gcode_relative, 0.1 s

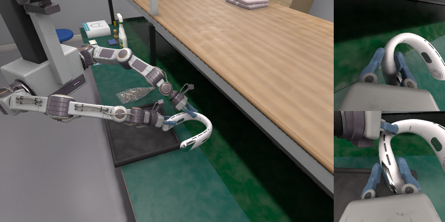R 617 85 104, 56 67 -49, 82 -54 21, 36. L 695 181 105, 82 6 -57, 21 -96 21, 22. Base. Camera 898 -522 757, -33 67 -66, 90 44 0

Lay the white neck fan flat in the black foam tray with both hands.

T1 G91 G1 X0.0 Y0.0 Z0.0 A0.0 B0.0 C0.0 S26.2
T2 G91 G1 X0.0 Y0.0 Z0.0 A0.0 B0.0 C0.0 S0.0
M100 (base) -30.0 8.1 -1.2
